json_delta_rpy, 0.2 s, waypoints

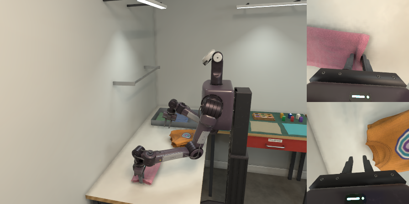R 431 -254 943, 26 0 -97, -97 0 -26, 30. L 479 307 816, 0 -11 -99, 0 99 -11, 25. Base. Camera 69 1428 1713, 26 -92 -31, -97 -26 -4

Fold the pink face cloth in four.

{"right": {"position": {"x": 0.8, "y": 0.8, "z": -0.3}}, "left": {"position": {"x": -0.3, "y": -4.9, "z": -2.5}, "rotation": {"roll": 0.2, "pitch": 0.1, "yaw": 0.5}, "grip": 0.13}, "base": {"forward": 0.0, "left": -0.2, "turn_left": 0.0}}
